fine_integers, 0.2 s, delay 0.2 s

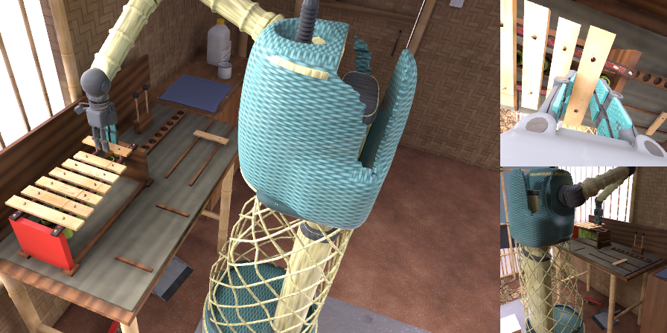R 647 95 249, 0 -1 -100, -5 -100 1, 35. Base. Camera -59 1007 1084, 16 -75 -64, -95 -28 10
64721,9538,24879,31331,-812,22,3531,0,0,0

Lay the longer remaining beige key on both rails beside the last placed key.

64694,9523,24505,31348,-821,67,2763,1,0,1
